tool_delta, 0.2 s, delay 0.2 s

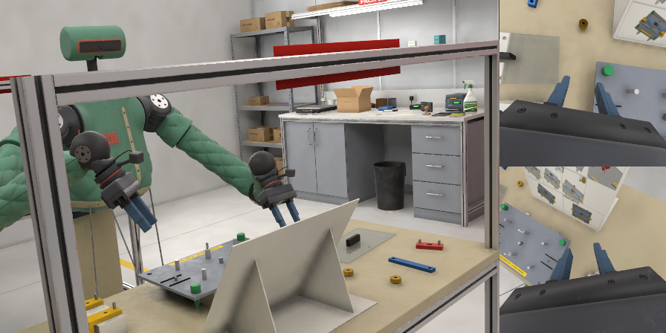R -260 342 1228, 54 84 -5, -7 -1 -100, 40. L 85 495 1644, 34 83 -44, -79 0 -62, 48. Base. Camera 616, -1 18 98, 100 8 0

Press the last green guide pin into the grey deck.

R500501500500500500500 L446431472502500498500
